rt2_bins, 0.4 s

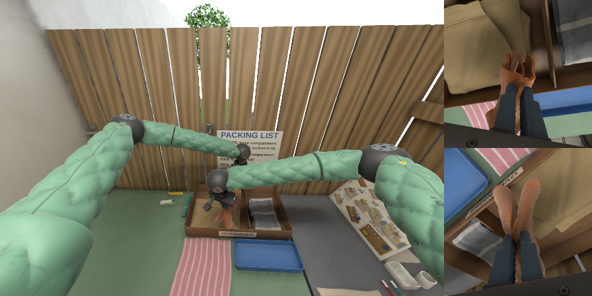R 643 132 254, 30 -8 -95, 25 97 0, 8. L 785 97 254, -14 4 -99, -25 -97 0, 7. Base. Camera 157 25 820, 86 22 -46, 25 -97 0

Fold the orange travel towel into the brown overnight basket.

0 139 121 127 129 128 142 245 139 130 128 128 129 143 244 128 128 128
